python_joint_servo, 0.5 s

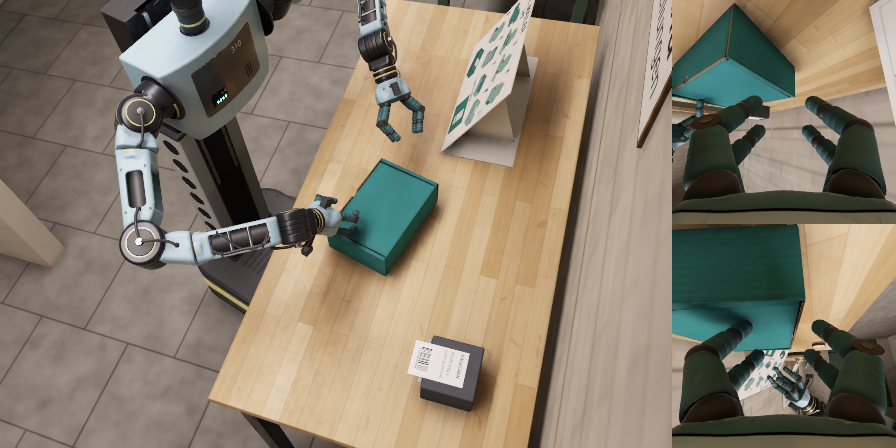R joints 56 50 -67 101 103 -60 -143, 460 -69 905, -3 70 -71, -100 -1 3, 61, tips 18 -40 131, 19 36 130, -19 31 130, -19 -31 130. L joints 60 81 -76 133 50 -38 -55, 479 190 952, 63 -41 -66, 53 85 -1, 44, tips 18 30 131, 19 -30 131, -19 -30 131, -19 30 131. Torso joints 688. Base. Camera 1019 -665 2119, -38 39 -84, 81 58 -10
right.servo_j([0.969, 0.872, -1.171, 1.769, 1.802, -1.046, -2.490])
right.gripper.move(0.061)
right.move_thumb(0.018, -0.040, 0.131)
right.move_index(0.019, 0.036, 0.130)
right.move_middle(-0.019, 0.031, 0.130)
right.move_ring(-0.019, -0.031, 0.130)
left.servo_j([1.042, 1.409, -1.318, 2.327, 0.881, -0.661, -0.962])
left.gripper.move(0.044)
left.move_thumb(0.018, 0.030, 0.131)
left.move_index(0.019, -0.030, 0.131)
left.move_middle(-0.019, -0.030, 0.131)
left.move_ring(-0.019, 0.030, 0.131)
torso.move(0.688)
base.move(0.000, 0.000, 0.000)

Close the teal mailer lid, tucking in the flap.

right.servo_j([1.000, 0.901, -1.141, 1.797, 1.842, -1.102, -2.457])
right.gripper.move(0.051)
right.move_thumb(0.019, -0.033, 0.131)
right.move_index(0.019, 0.033, 0.130)
right.move_middle(-0.019, 0.033, 0.131)
right.move_ring(-0.019, -0.032, 0.130)
left.servo_j([1.041, 1.409, -1.318, 2.329, 0.878, -0.661, -0.959])
